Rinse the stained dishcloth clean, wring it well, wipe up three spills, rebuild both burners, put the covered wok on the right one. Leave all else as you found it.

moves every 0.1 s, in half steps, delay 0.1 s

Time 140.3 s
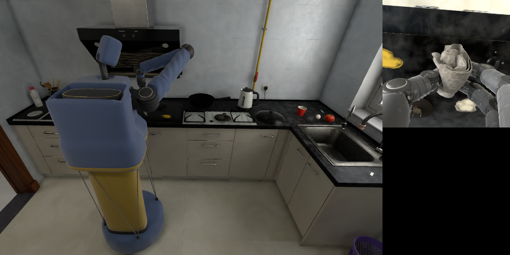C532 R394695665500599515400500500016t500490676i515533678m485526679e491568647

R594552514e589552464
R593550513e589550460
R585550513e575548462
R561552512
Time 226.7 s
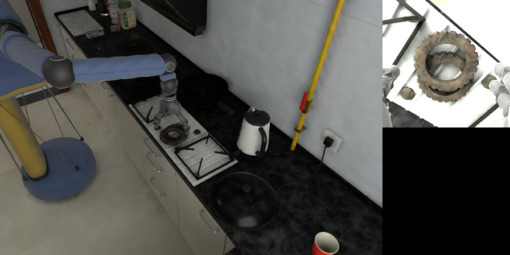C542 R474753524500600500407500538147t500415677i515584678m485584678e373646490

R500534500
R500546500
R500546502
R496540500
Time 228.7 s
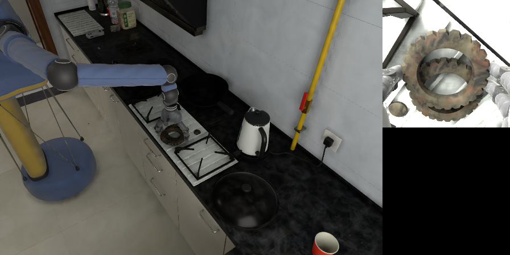C542 R475767524500600500407500538127t500423677i515573678m485573678e375650491

Rt500504501m500497501
Rt500515502i500489501m500488501
Rt500527502i500480502m500479502
Rt500530502i500478502m500478502
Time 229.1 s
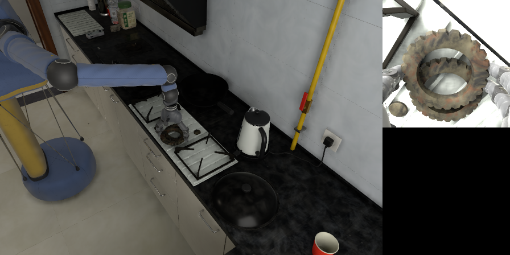C542 R475767524500600500407500538124t500425677i515571678m485572679e375650491

Rt500531501i500476501m500476501
hold
hold
hold
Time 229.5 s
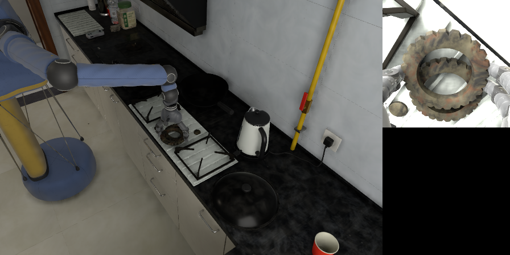C542 R475767524500600500407500538122t500426677i515570678m485571679e375650491

R496470502
R496446506
R488434526
R478440552
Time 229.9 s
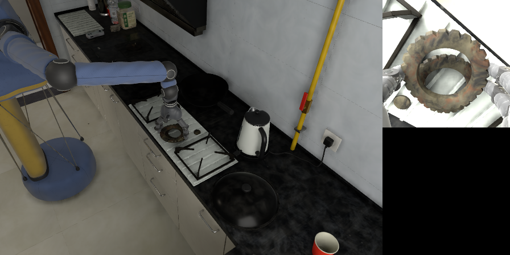C542 R475760525500600500407500538122t500426677i515570678m485571679e374649490

R470460582
R464482600
R462494606
R460498606e522488526
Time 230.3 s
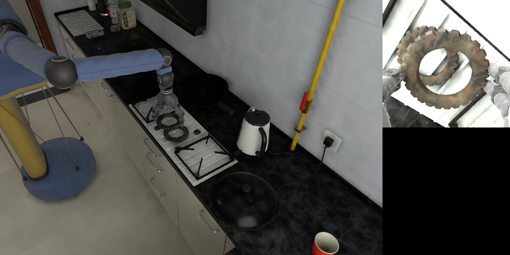C542 R468754543501600499407501538122t500426677i515570678m485571679e374648491

R460496606
R460494608
R460496606
R462496606e530486538
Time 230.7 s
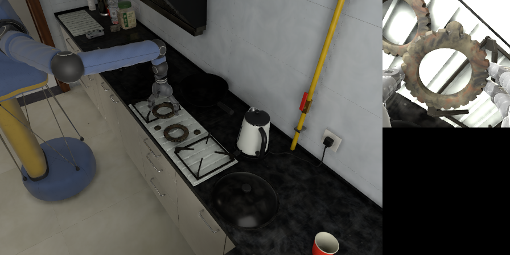C542 R460754565500600499407501538122t500426677i515570678m485571679e378645496

R462496606e532480544
R460494608e534484548
R460496606e534490548
R462496606e534490550
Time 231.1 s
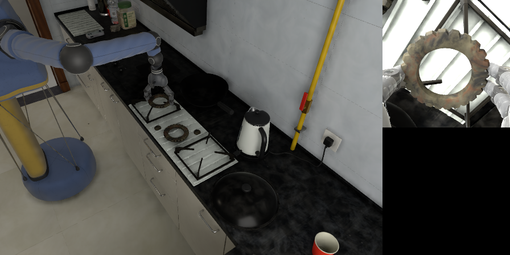C542 R452754587500600499407501538122t500426677i515570678m485571679e385641505

R462496606e536486558
R460494606e536486562
R460494606e536488566
R460496606e536490570
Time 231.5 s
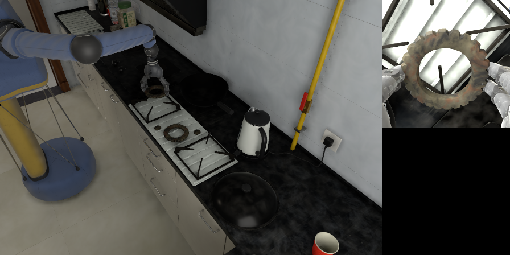C542 R445754610500600499407500538122t500426677i515570678m485571679e393638518

R462496604e534492570
R462494606e534492576
R460494604e532494578
R460496606e530496580
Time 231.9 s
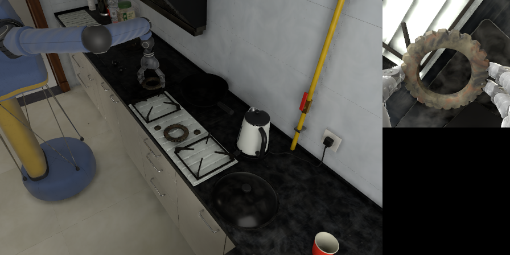C542 R437754632500600499407500538122t500426677i515570678m485571679e400635534

R462494606e528496582
R460496606e526496586
R462496606e524500588
R462496606e520498590
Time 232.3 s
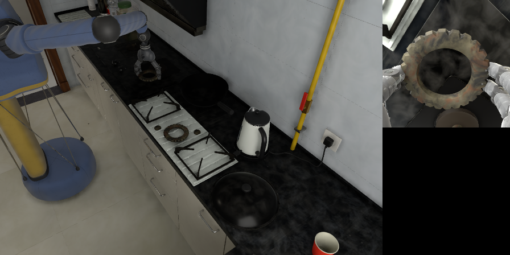C542 R429754654500600499407500538122t500426677i515570678m485571679e406632553

R460494606e518502592
R460496604e514502590
R462496604e510500592
R462496604e508504596
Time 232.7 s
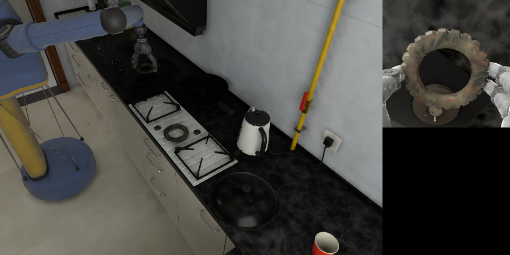C542 R421754677500600499407500538122t500426677i515570678m485571679e410632573

R460498606e506510598
R460500606e502510598
R460500606e498510596
R462498606e494510598
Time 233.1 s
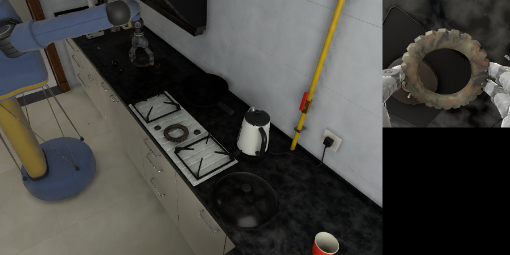C542 R413755699500600499407500538122t500426677i515570678m485571679e411632595

R462502604e490512600
R462502604e486514600
R460502606e482516600
R460502606e478514598
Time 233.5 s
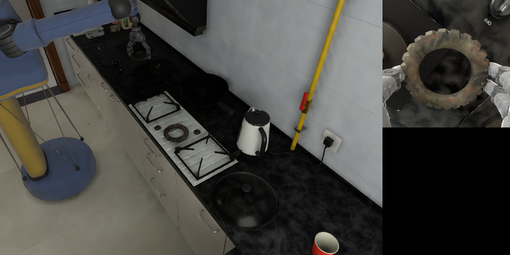C542 R406756722499600499407500538122t500426677i515570678m485571679e408634617

R460502604e474516598
R462502604e468516602
R462502606e464516600
R460502606e460516598
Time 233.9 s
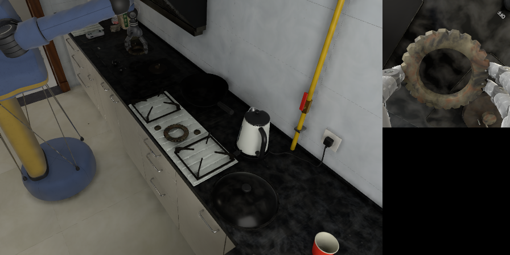C542 R398757744499600499407500538122t500426677i515570678m485571679e402636639

R460502604e454516600
R460504604e440494604
R462502604e434494604
R464500600e436508596
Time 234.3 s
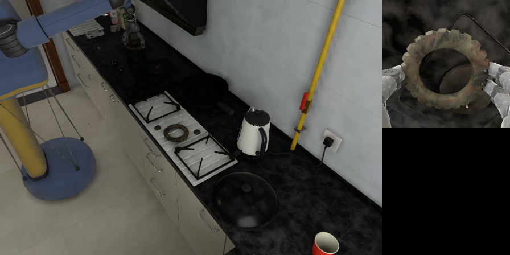C542 R390759766499600499407500538122t500426677i515570678m485571679e391637660

R470500582e448522578
R476500562e458518558
R486500532
hold
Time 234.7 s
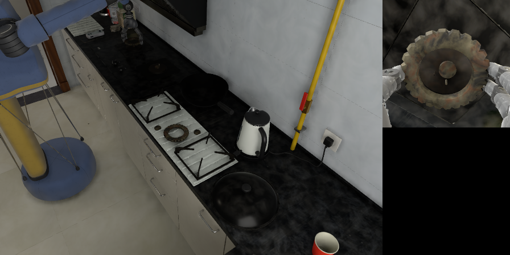C542 R384759783499600499407500538122t500426677i515570678m485571679e380639677

hold
hold
hold
R498496500
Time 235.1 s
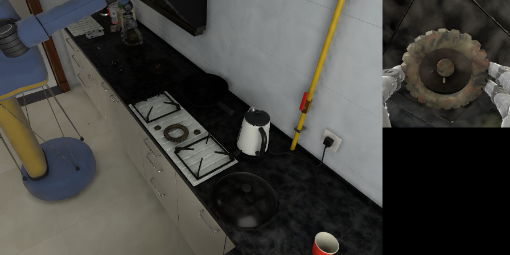C542 R384760783500600500407500538122t500426677i515570678m485571679e379639678

hold
R500496498
hold
hold
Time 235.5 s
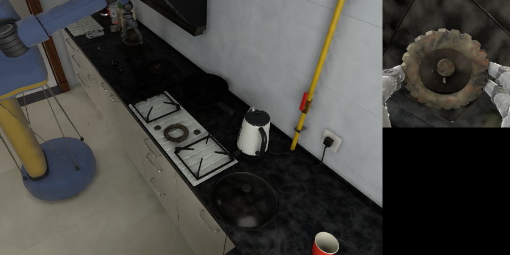C542 R384759783500600500407500538122t500426677i515570678m485571679e379639678

hold
R498512502
R498528504
R498532502
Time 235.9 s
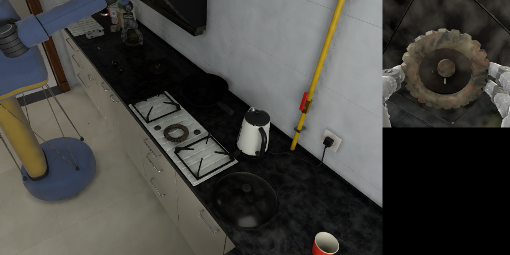C542 R384762783500600500407500538122t500426677i515570678m485571679e379640678

R498522500
R498518500
R498516500
R498510500
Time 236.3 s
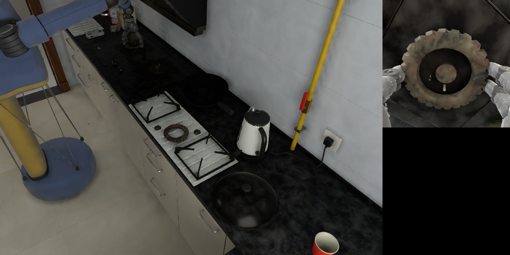C542 R384767783500600500407500538122t500426677i515570678m485571679e379644679

hold
hold
Rt500515501i500488501m500488501
Rt500499500i500500501m500500501
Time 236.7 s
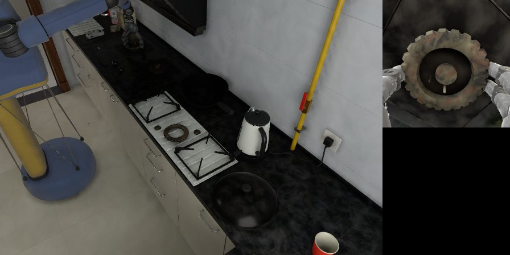C542 R384768783500600500407500538122t500426677i515570678m485571678e379645680

Rt500499500i500502500m500502500
Rt500498500i500503500m500503500
Rt500497500i500503500m500503500
Rt500493500i500508500m500508500
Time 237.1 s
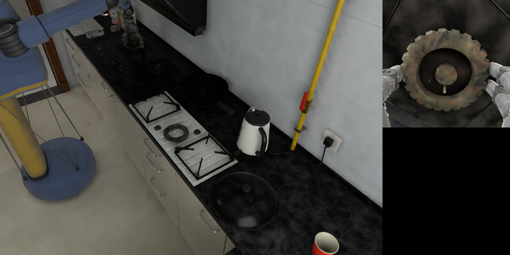C542 R384768783500600500407500538128t500423677i515573678m485574678e379645680

Ri500508500
Rt500497500
hold
hold
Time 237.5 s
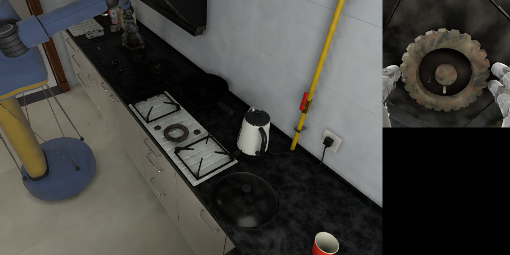C542 R384768783500600500407500538142t500417677i515581678m485581678e379645680

hold
hold
hold
R498470498t500498500i500502500m500502500
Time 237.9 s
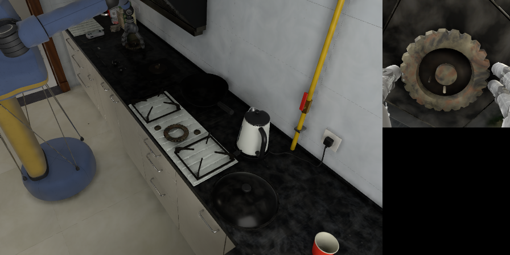C542 R384768783500600500407500538142t500417677i515582678m485582678e379645680

R500444494
R510434466500504500500t500498500i500502500m500502500
R520446434500508500500e538460440
R532460410500510500500
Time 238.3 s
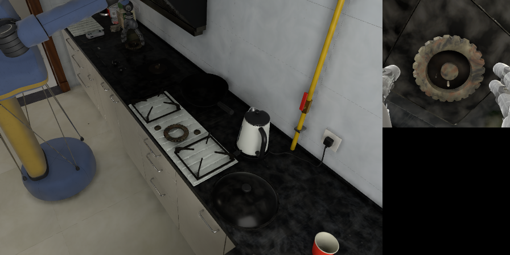C542 R386758779500600500408500540147t500414677i515584678m485584678e381639676

R536474398500510500500
R538482394500510502500
R538482394498510502500e550488404
R538482394498510500500e542484406
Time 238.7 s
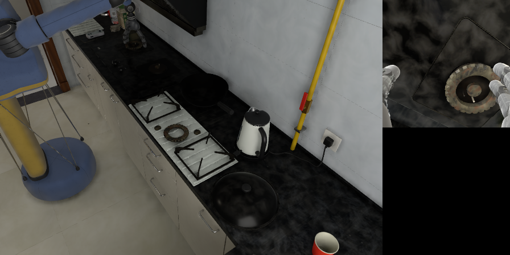C542 R394753757500600501411500546148t500414677i515584678m485584678e393633656

R536482398498512500500e538486406
R536480396498512502500e536490402
R536480396498510502500e530488404
R538482396498510500500e526490404
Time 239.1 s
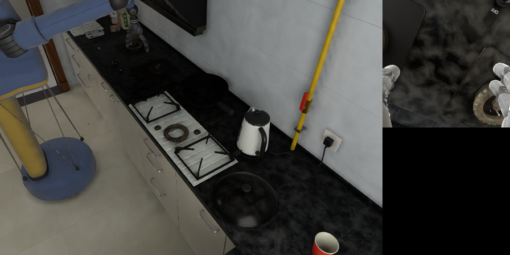C542 R402749735500600501415500553147t500414677i515584678m485584678e402629634

R538482396498512500500e522492402
R536482398498512500500e518492402
R536482396498510500500e516496400
R538484396498510500500e512498402
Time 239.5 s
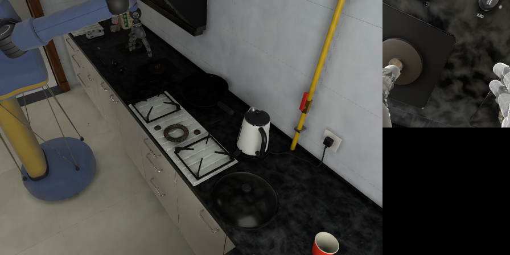C542 R411746713500600501420500560147t500414677i515584678m485584678e407626612

R538488394498512500500e508498400
R536488396498512500500e504500402
R536490398500510500500e500502402
R536494398500510500500e498506404
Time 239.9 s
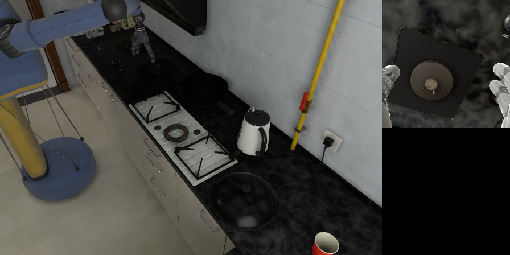C542 R419744690500600501425500566147t500414677i515584678m485584678e409625589

R538494396498512500500e496510406
R538494394498512500500e492510408
R536498396498510500500e488510410
R536498396498510500500e484508408
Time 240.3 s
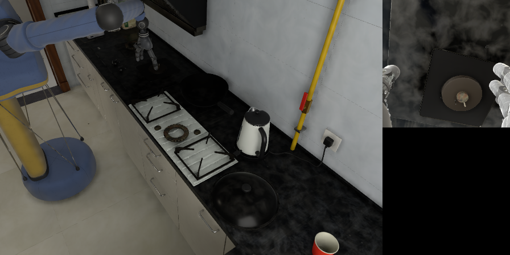C542 R428743668500600501431500572147t500414677i515584678m485584678e408626568

R536496396498510500500e482510412
R538496396500512500500e480514412
R538498394498512500500
R538498394498512500500
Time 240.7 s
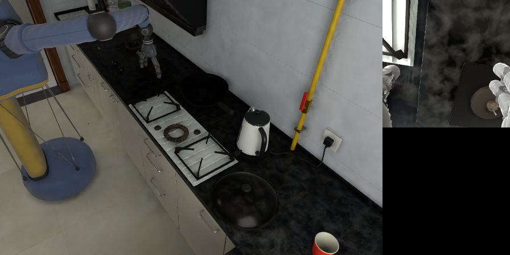C542 R437744645500600501437499577147t500414677i515584678m485584678e403627548

R536498396498510500500
R536502398500510500500e474518430
R536504398498512498500e472516432
R536506396498512498500e472518436
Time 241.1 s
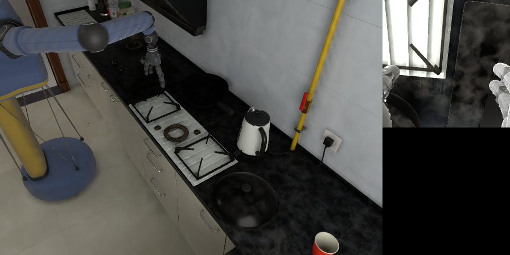C542 R445744623499600501443499582147t500414677i515584678m485584678e398631531

R538506396498510500500e472520438
R538508396500510500500e474524444
R536510398498512498500e474522448
R536512398498512498500
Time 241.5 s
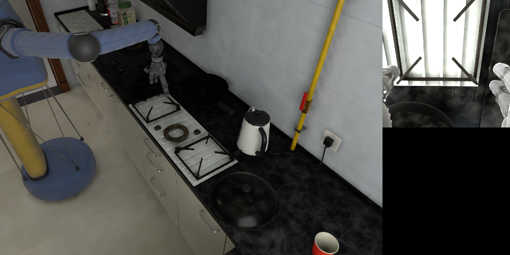C542 R454747600499600501450499587147t500414677i515584678m485584678e391635517

R536512398498510500500
R536512396498510500500
R536512396498512498500e478520464
R536512398500512498500e478518466
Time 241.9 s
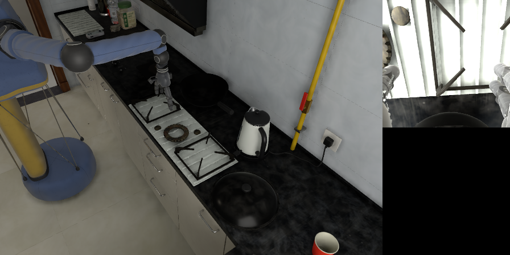C542 R462750578499600500457499590147t500414677i515584678m485584678e386640507

R536510398500510498500e482518472
R538512396498510498500e486518478
R538512398498512498500e490516484
R536512398498512498500e494512490
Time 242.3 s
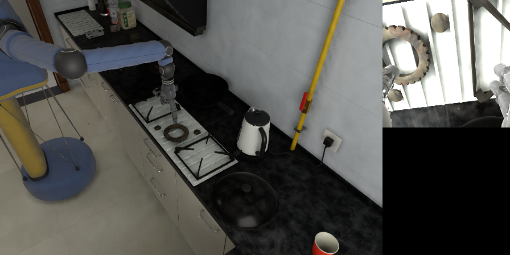C542 R471753556500600501464499593147t500414677i515584678m485584678e381644500

R534510402498510498500
R528508416498508500500
R520506438498506500500
R510500470498504498500
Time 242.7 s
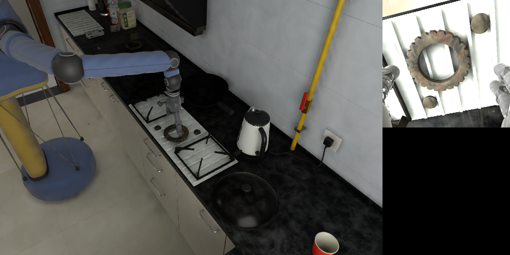C542 R478756537499600501471499596147t500414677i515584678m485584678e379646497

hold
hold
hold
hold
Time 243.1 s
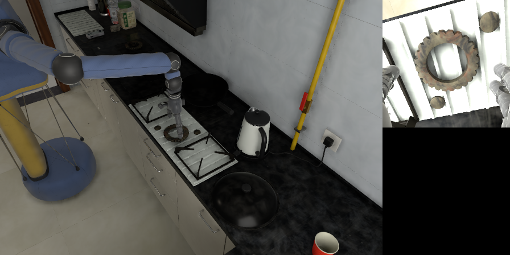C542 R479756534500600500472500596147t500414677i515584678m485584678e379647496

hold
hold
hold
R496494502
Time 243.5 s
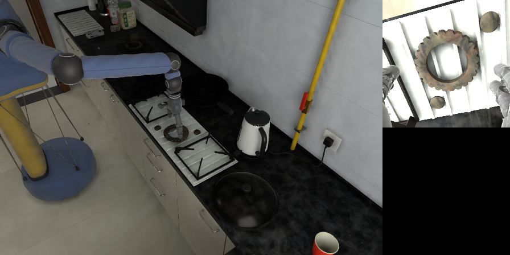C542 R479757534500600500472500596147t500414677i515584678m485584678e379647496

hold
hold
hold
R496516500
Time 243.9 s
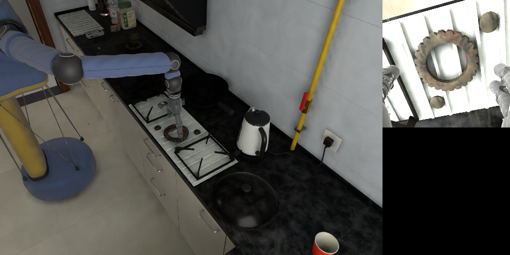C542 R479756534500600500472500596147t500414677i515584678m485584678e379647496

R494534500
R494546500
R496546502
R496538502
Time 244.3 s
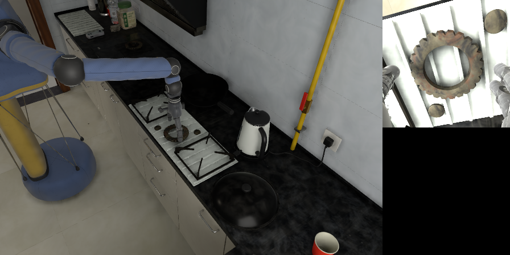C542 R479764534500600500472500596147t500414677i515584678m485584678e380649497

R496528502
R496514500
hold
hold
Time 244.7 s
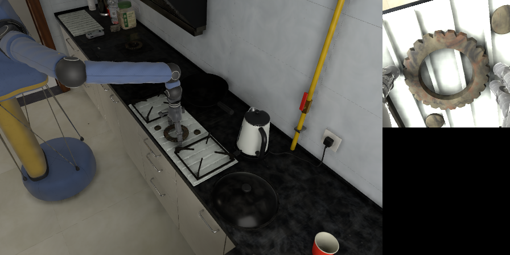C542 R478770534500600500472500596148t500414677i515584678m485584678e380651497

hold
Rt500506500i500495500m500495500
hold
Ri500495500m500494500
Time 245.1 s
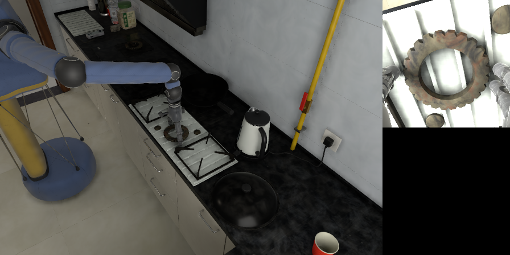C542 R478770534500600500472500596144t500416676i515582678m485583678e380651497

Rt500504500i500495500m500499500
Ri500494500m500499501
Rt500503500i500494500
Rt500503501i500494501
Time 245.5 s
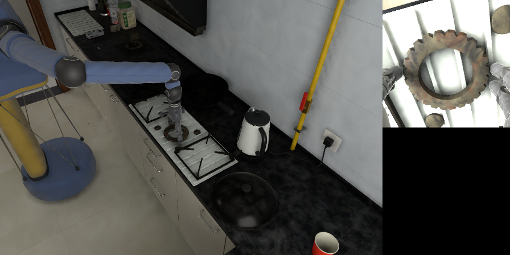C542 R478770534500600500472500596138t500420676i515578678m485583677e380651497

Rt500503501i500493501
Rt500503501
Rt500504500i500499500
hold
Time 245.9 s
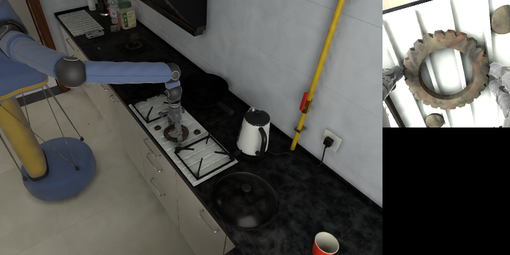C542 R478770534500600500472500596136t500421677i515575678m485583678e380651497

hold
Rt500504502i500494502m500494502
R496498502t500515503i500485502m500486503
Rt500526503i500477502m500477504
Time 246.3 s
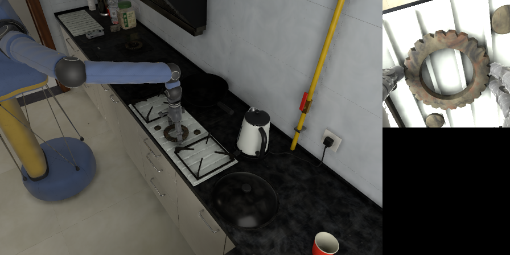C542 R478770534500600500472500596133t500423677i515575678m485583678e380651497

Rt500530502i500475502m500475504
hold
Rt500531502
hold
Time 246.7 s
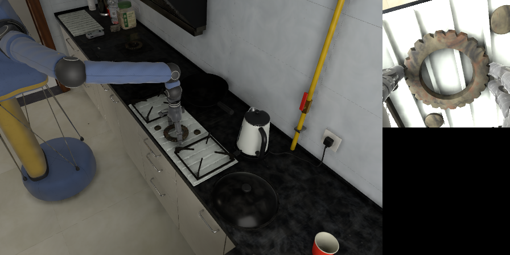C542 R478770534500600500472500596133t500423677i515574678m485582678e380651497

hold
R498472500e504490506
R496446504e500478504
R490430528t500528500i500473501m500484502
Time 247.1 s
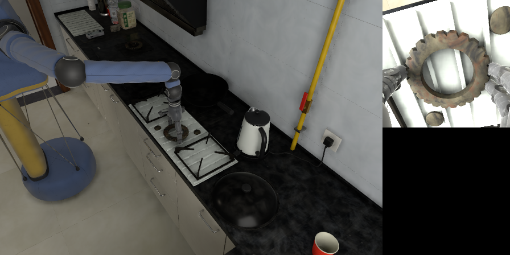C542 R479767534500600500472500596124t500427678i515573678m485574680e380651497

R482432556
R478452586
R476474606
R472486612e530484540
